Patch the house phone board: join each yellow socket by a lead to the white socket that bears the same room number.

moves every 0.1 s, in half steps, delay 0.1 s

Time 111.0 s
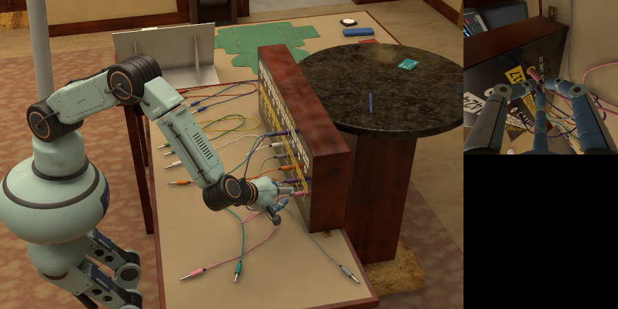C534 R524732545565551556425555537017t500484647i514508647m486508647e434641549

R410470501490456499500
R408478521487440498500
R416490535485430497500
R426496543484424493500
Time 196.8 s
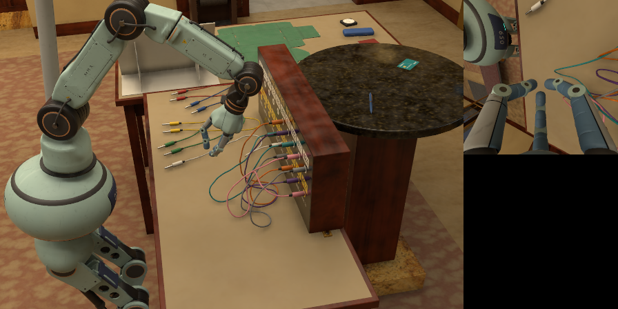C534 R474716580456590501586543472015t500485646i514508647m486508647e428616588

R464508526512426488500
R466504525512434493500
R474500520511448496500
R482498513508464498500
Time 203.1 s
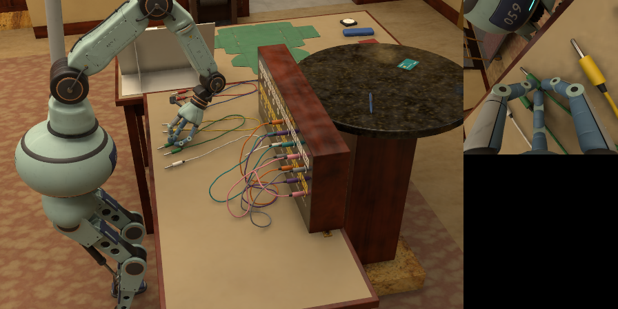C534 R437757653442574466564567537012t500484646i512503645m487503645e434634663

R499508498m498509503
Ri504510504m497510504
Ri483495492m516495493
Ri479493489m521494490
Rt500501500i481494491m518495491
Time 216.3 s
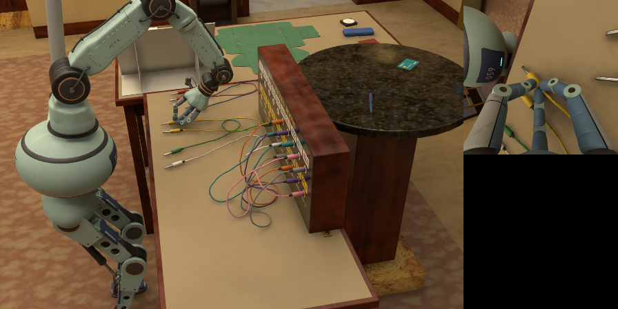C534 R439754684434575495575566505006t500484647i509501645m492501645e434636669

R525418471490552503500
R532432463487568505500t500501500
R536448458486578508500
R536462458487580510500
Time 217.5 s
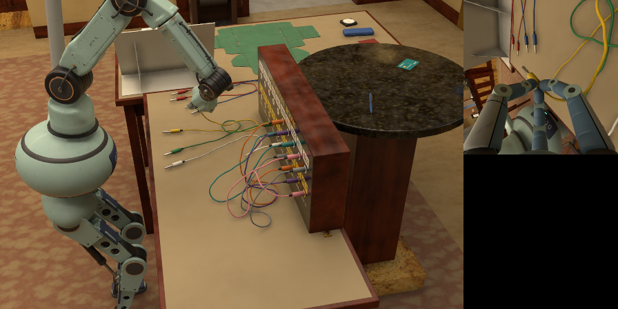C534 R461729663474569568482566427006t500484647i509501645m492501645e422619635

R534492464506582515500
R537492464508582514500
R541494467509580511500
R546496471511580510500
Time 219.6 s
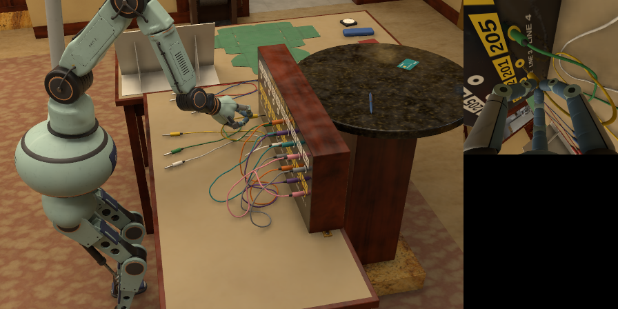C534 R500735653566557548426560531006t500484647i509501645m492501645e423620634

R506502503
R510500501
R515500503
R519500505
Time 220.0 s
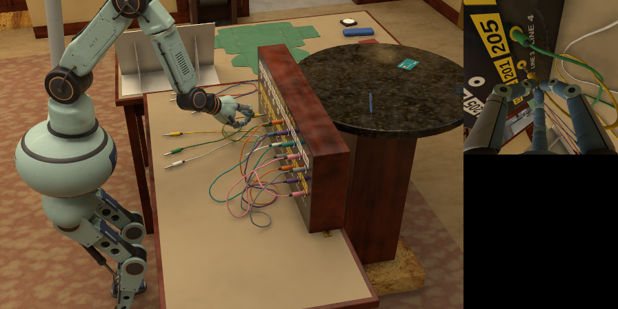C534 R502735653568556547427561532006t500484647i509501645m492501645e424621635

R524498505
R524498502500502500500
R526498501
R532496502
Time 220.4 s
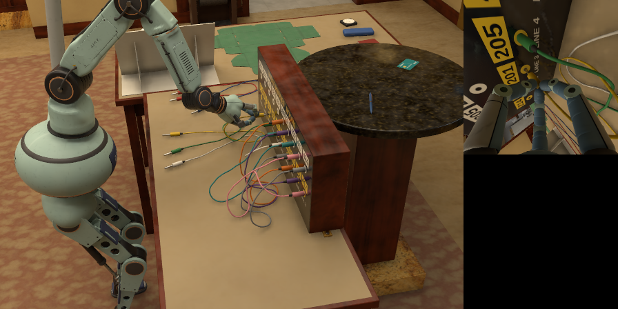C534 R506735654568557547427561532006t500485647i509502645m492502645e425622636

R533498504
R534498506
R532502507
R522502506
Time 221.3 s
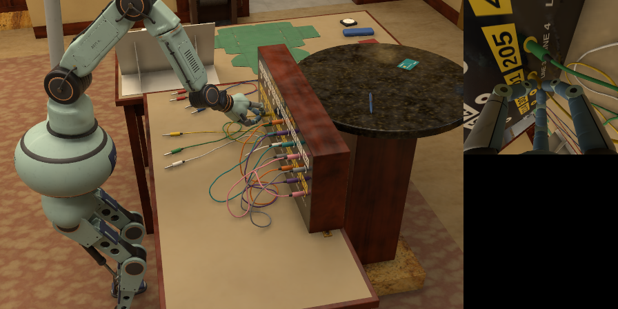C534 R511734654568557547427560532008t500485647i510505645m493505645e427623636

R488504500i506505502m490504502
R490500499i503503501m496502501
R483492491500498500500i500501500m501500500
R474482483498494501500i499499500
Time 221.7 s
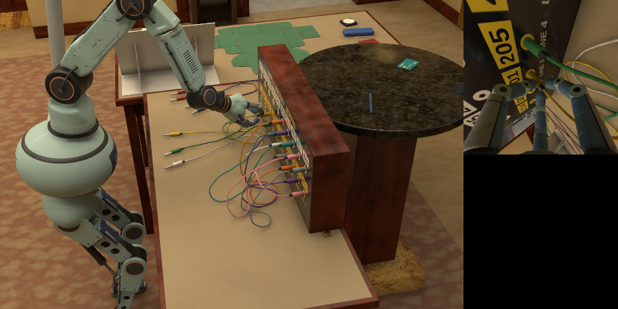C534 R510734654568556547428561532019t500484647i515509647m484509647e426622636

R458470471494482506500
R444464463487468510500
R437468460478452513500i499500499
R438474462470438515500
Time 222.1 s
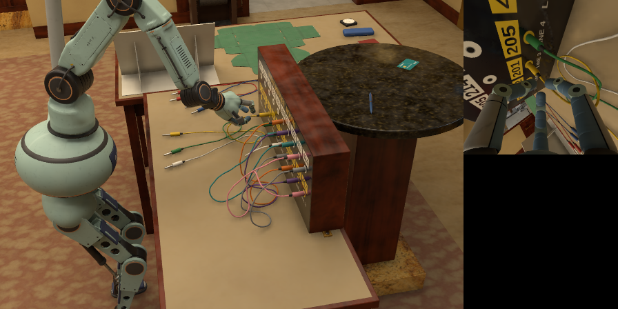C534 R501729649560561552422560520017t500484647i514508647m486508647e419617633

R446482467467432515500
R450490469466428513500
R456496472466426506500
R460498475468422500500
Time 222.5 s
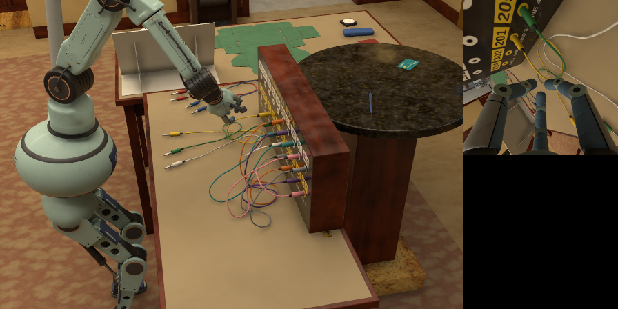C534 R488725642527578557420551469016t500484647i513508646m486508647e415614631

R463502480473422497500
R467506482475420494500
R470508485482420490500
R471508487488420488500
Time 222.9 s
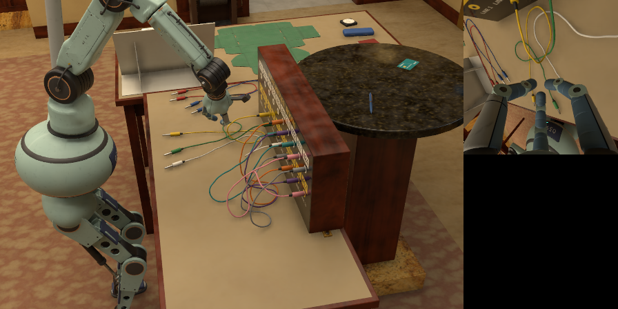C534 R478726637499589546455541421016t500484647i513508646m486508647e416615632

R473510486495420487500
R476510486500420488500
R479512487504418491500
R480514489508420493500
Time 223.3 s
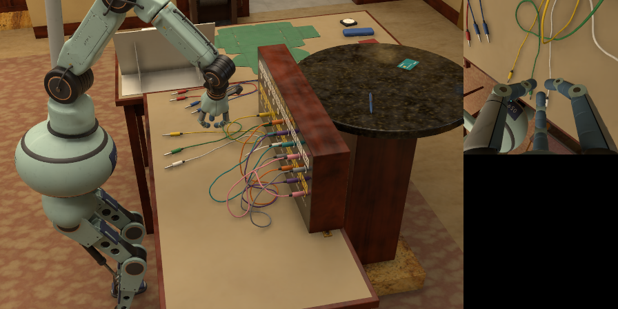C534 R472728634483591536512539409016t500484647i513508646m486508647e418616633

R482516490511420498500
R484516488510420501500
R485518490512420505500
R485520490512422509500
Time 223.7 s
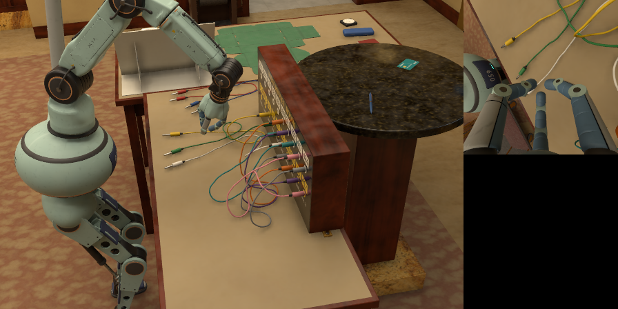C534 R467731631465590527562544435016t500484647i513508646m486508647e423620633

R485524490510420513500
R484526493506420515500
R484528493506420518500
R483532491502422520500
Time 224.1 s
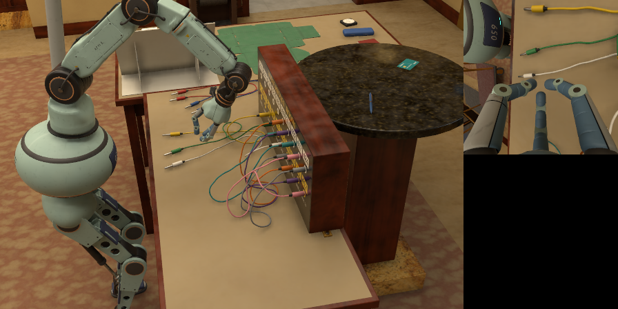C534 R463736629447585508583553483016t500484647i513508646m486508647e430627636

R483540491498428517500
R482546492496434516500
R482544492495452512500
R484540493498470508500
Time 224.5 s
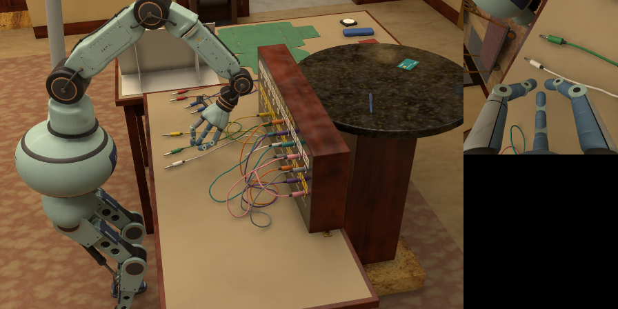C534 R459744626440577477572564527016t500484647i513508646m486508647e436633644

R490528494498486504500
R494514497
R497506499
hold
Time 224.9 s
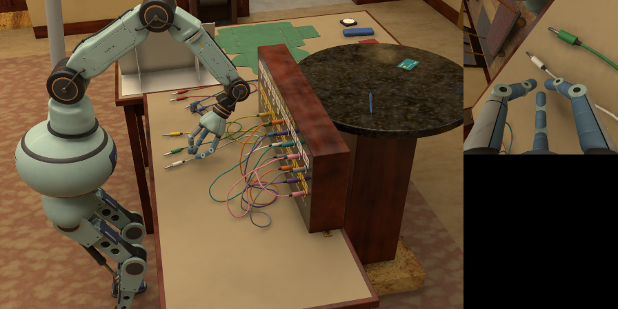C534 R457750624441574467565567536016t500484647i513508646m486508647e438636646

hold
hold
hold
R486500499
R472502500502500499500
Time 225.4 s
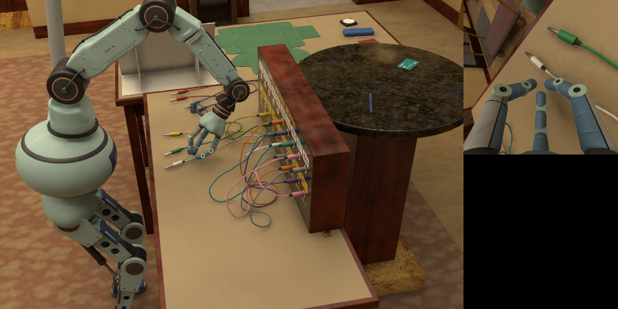C534 R457750624441574467565567536016t500484647i513508646m486508647e438636646

R459508501
R453516499
R465528500
R482534501
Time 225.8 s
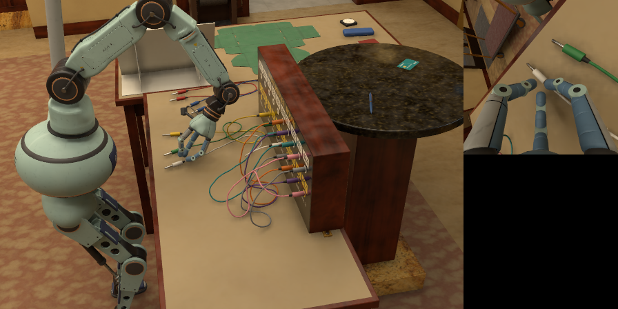C534 R448753624442575468565567536016t500484647i513508646m486508647e436633646

R494528501
R500516500
R499508498
Ri501503502
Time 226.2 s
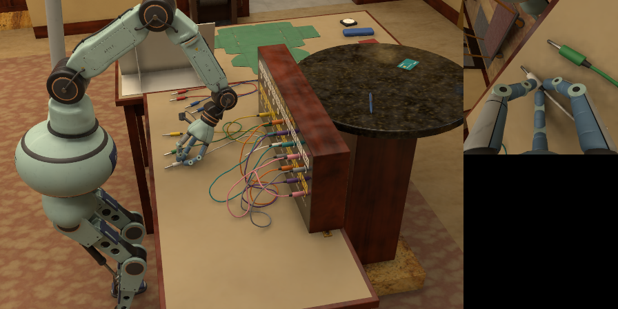C534 R447757624442575468565567536013t500484647i513505645m487504645e438636646

Ri501504502m499505502
Ri501505503
Ri490497498m510497498
Ri479492489m521492489
Ri482493490m518493490
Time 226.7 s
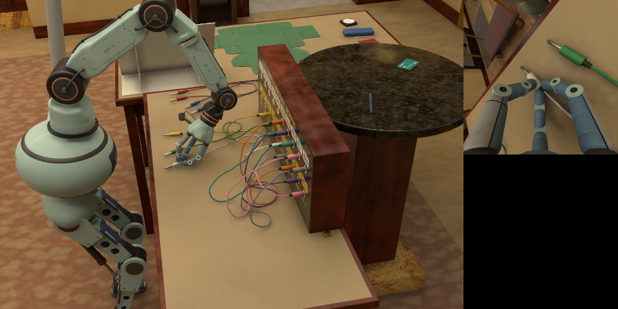C534 R447757624442575468565567536008t500484647i509503645m490503645e438636646

R500502500t500502499i485496491m515496491
Ri486498493m514498493
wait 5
R500486500
R502466499499504498500
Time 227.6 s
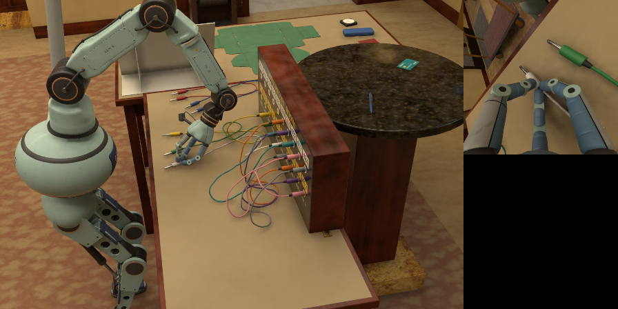C534 R446758624441574468565567536007t500483647i508501645m491501645e438636646

R504440500496516498500
R509422499495530499500t500501500
R520416498492548498500
R524424498487564498500
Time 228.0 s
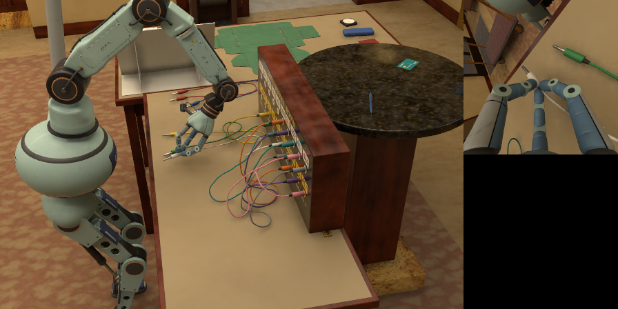C534 R448746624439575473570566527006t500484646i508501645m491501645e433629644

R527436498485574502500
R529448497483578503500
R527458496484578505500
R526462497485578506500
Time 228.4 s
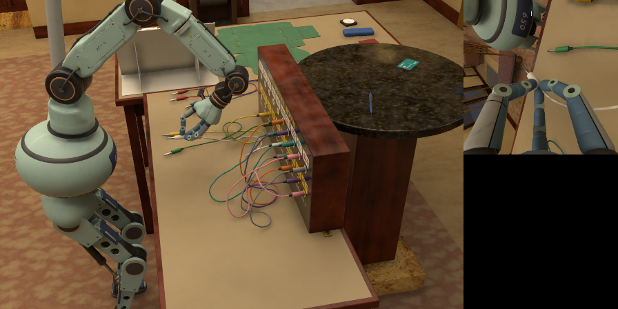C534 R453732625432573499572566482006t500484647i508501645m491502645e431628637

R527468498487578510500
R527470498488580512500
R526474497491578512500
R526474497491578512500
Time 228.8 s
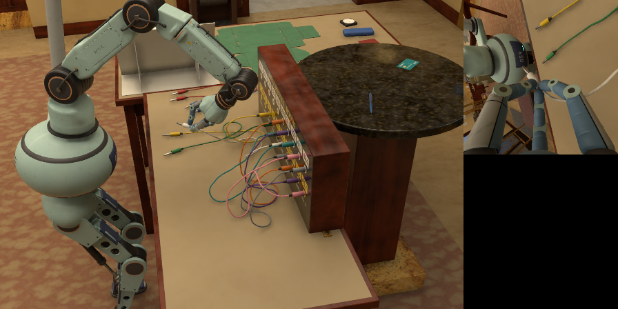C534 R459724625436571531544566439006t500484647i508501645m491502645e431630628

R524474498492580514500
R522474499495578515500
R522476499499578514500
R525478499502578515500
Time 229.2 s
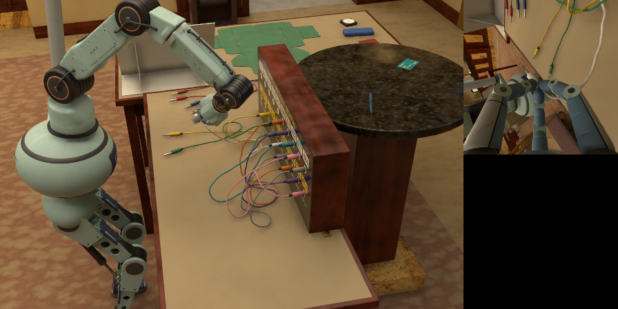C534 R465718625456568559495564423006t500484647i508501645m492502645e428628621

R525478499503578517500
R524478502505578516500
R528478504506580515500
R529480506510578513500
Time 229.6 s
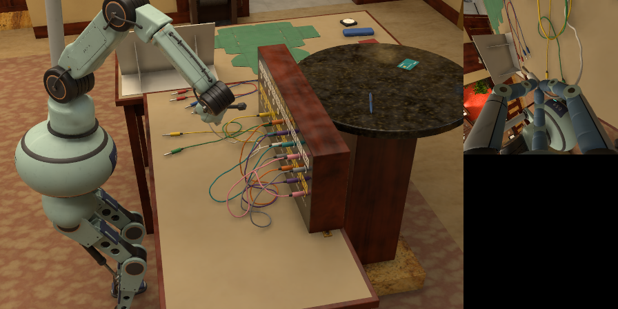C534 R472713626489563577446561442006t500484647i508501645m492502645e420622617

R533482509511576510500
R537486511512576509500
R548490518514576508500
R555498523513572506500
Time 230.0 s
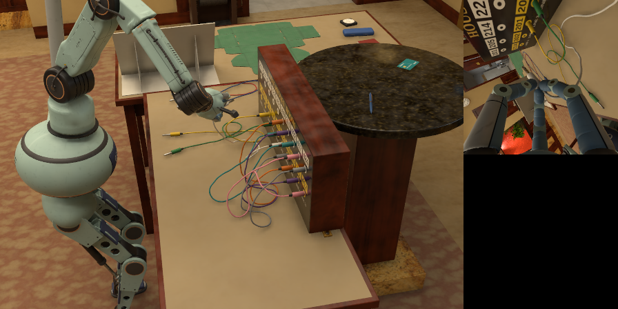C534 R481709628529557577419557488006t500484647i508501645m492502645e412614620

R567510531512562505500
R571520535508550502500
R562522531504528500500
R547522526502512499500
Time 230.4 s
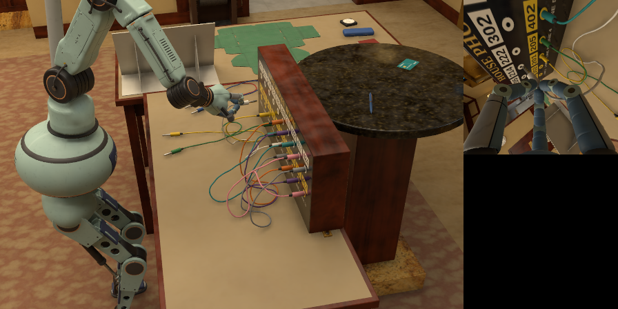C534 R495711633559553561421553531006t500484647i508501645m491502645e410612626

R531516517
R515508510
hold
hold
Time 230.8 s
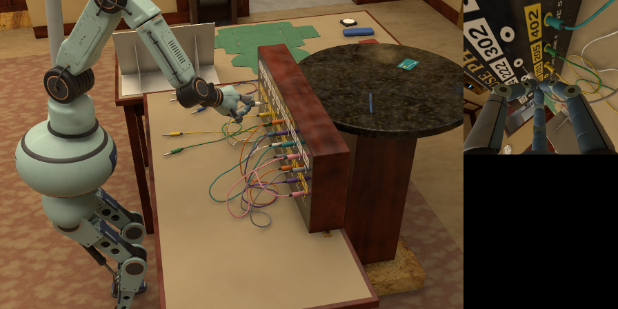C534 R502714637562552558423553536006t500484647i508501645m491502645e414614627

hold
R500500500500502500500
hold
hold
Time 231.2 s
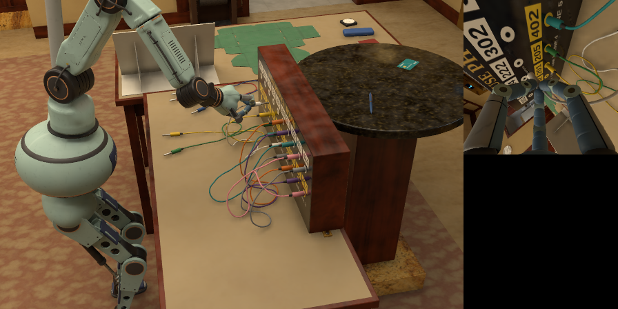C534 R502714637563552557423553536006t500484647i508501645m491502645e414614627

R502498503501504497500
R506498506501510495500
R509498504
R511500503
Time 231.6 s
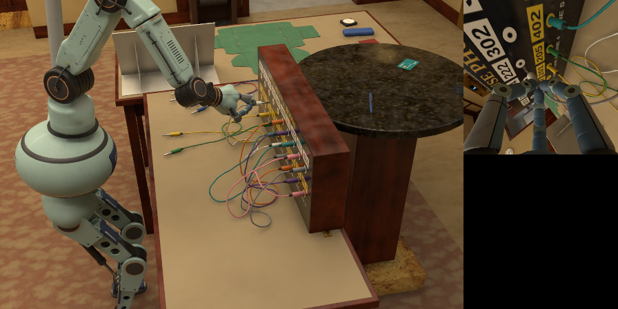C534 R503714638567551555426554540006t500484647i508501645m491502645e414614628

R517500502
R521500504
R524500505
R525498504
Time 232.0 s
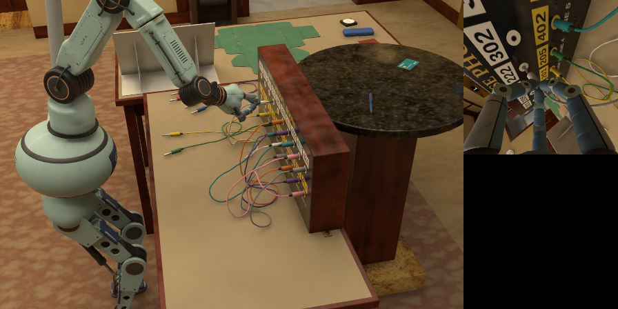C534 R507714638567551555426554540006t500484647i508501645m491502645e415614629

R526498501
R528496500
R529498502
R530498503
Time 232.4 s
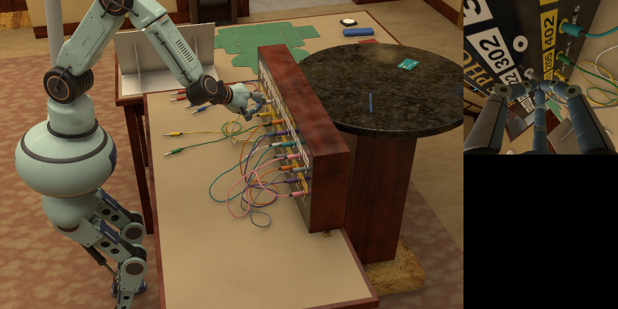C534 R512713638566551555426554540007t500485647i509503645m492504645e417616629

R526500505i485495492m514494492
R519500505
R516500504i486494492m514494492
hold
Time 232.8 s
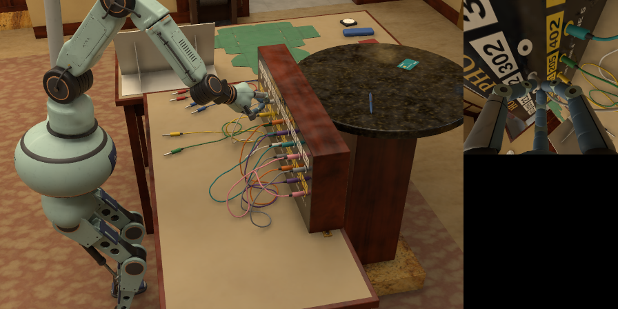C534 R514713638566551555426554540008t500485647i509505646m492506645e419617628

hold
R503502501t500499500i506503501m493502501
R491502501i507503501m492503502
R489502502i507504501m492503502
R490500499i503502501m496502501
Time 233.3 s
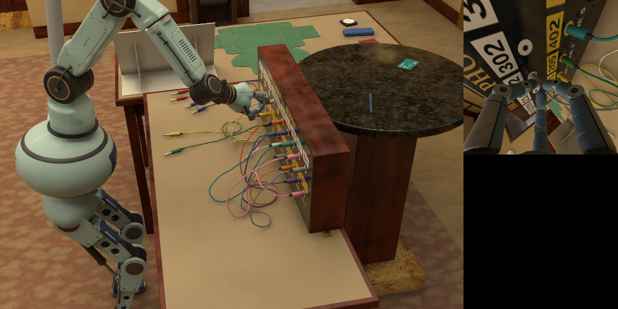C534 R514713638567551555426554540013t500484647i512507646m488507646e418617629

R483496494496498500500i500500501m501500500
R470494492489492502500i498499500
R451492496482478506500
R439490503476464510500
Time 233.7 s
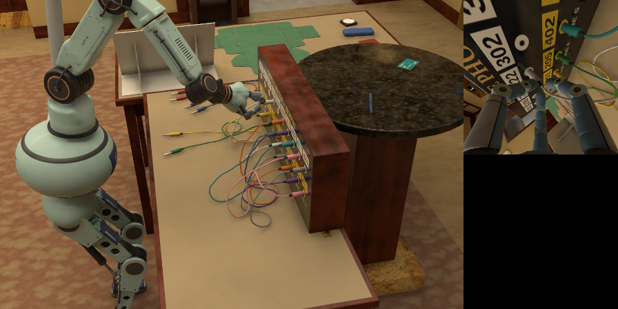C534 R509713638565553555425555536017t500484647i515508647m486508647e416615629

R437492511469448514500
R442494520465438516500
R448498526463434517500
R454500532462432515500
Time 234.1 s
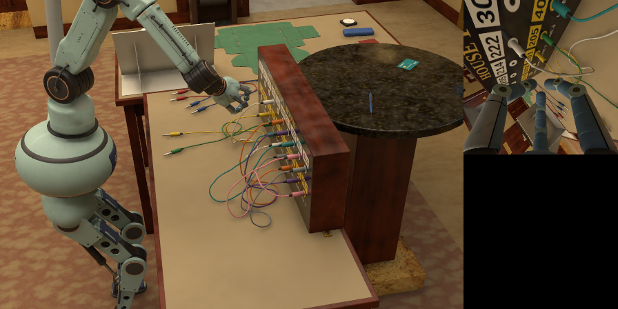C534 R496711640540570560415552496016t500484647i514508647m486508647e411611631

R458502536462430511500
R461504541464430505500
R463506545464430502500
R465506548465428500500
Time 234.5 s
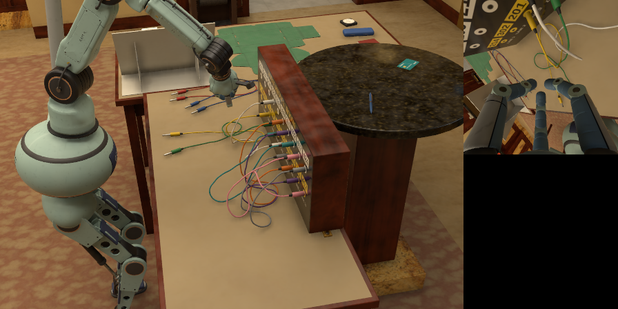C534 R485712647505587549428537441016t500484647i514508647m486508647e411611637

R467508550466428494500
R469510553471428489500
R471512554476428486500
R473514557479428484500
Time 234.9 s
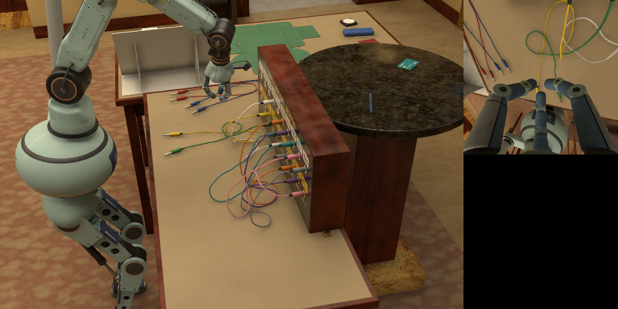C534 R477715657489597524472520406016t500484647i514508647m486508647e409609645

R476516558486428485500
R479516559491426484500
R483518558499426487500
R487520561504424491500
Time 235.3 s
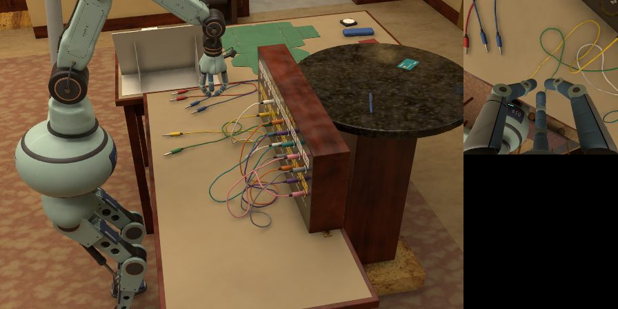C534 R472718669493600507527509404016t500484647i514508647m486508647e405607652

R491522561509424495500
R496526560512424500500
R500526560514426508500
R505528560513426514500
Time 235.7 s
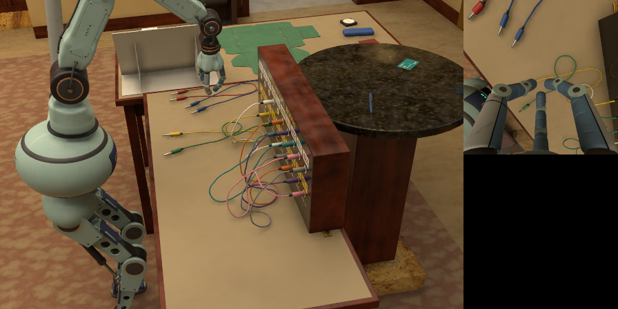C534 R470723682493599508575511435016t500484647i514508647m486508647e407609657

R509530559511428519500
R511530558509430523500
R512534560504428527500
R512538560500428528500
